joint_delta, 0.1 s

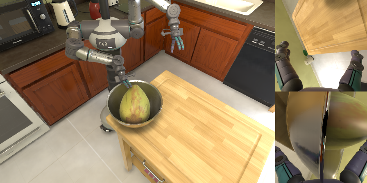R joints 98 -7 71 86 -146 -62 97, 417 135 1014, 81 32 -50, 46 19 87, 83, tips 0 -73 79, 8 73 80, -8 73 80. L joints 170 -8 -54 115 57 -46 -75, 299 370 1179, 63 11 -76, -75 -13 -64, 83, tips 0 58 91, 8 -58 91, -8 -59 91. Torso joints 362. Camera 937 179 1621, -65 0 -76, 2 100 -1

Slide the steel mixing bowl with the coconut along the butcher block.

R495486498449514530476500t500500501i500500500m500500500 L499501500499500500500500t500500500i500501500m500500500
